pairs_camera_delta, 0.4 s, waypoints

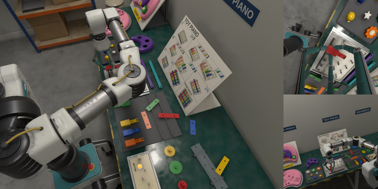R -188 -152 1032, 5 59 81, 96 -25 12, 30, tips 0 -21 199, 19 11 199, -18 10 199. Base. Camera 812, -5 -58 -82

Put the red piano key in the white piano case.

position x=-7 y=-11 z=+26 rotation rx=+0.7 ry=+0.1 rz=-0.1 grip=-15 thumb thumb_x=+0 thumb_y=+4 thumb_z=-1 index index_x=-7 index_y=-4 index_z=-2 middle middle_x=+7 middle_y=-3 middle_z=-2 | base forward=+0 left=+0 turn_left=+0.0
